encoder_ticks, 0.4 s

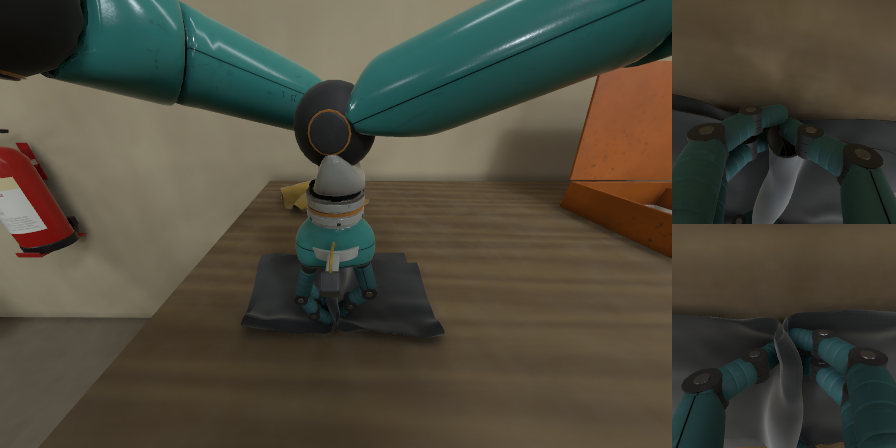R joints 90 28 -94 90 84 -68 -7, 424 1 16, 3 0 -100, 0 100 0, 1, tips 0 -8 142, 12 10 144, -12 10 144. L joints 88 10 -83 36 -89 76 -41, 565 -1 20, -2 -1 -100, 11 -99 1, 0, tips 0 5 141, 12 -5 143, -12 -10 144. Torso joints 485. Base. Head 0 28. Camera 199 0 269, 88 0 -47, 0 -100 0
3077,2366,978,3074,3000,1278,1964,1,0,-8,142,12,10,144,-12,10,144,3050,2164,1108,2452,1039,2914,1577,0,0,5,141,12,-5,143,-12,-10,144,485,0,0,2048,2049,2367

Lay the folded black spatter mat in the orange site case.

3073,2364,974,3071,2998,1279,1963,0,0,9,133,12,-5,138,-12,-5,138,3050,2163,1108,2449,1040,2914,1575,41,0,30,146,12,-27,146,-12,-28,147,484,0,0,2048,2049,2366
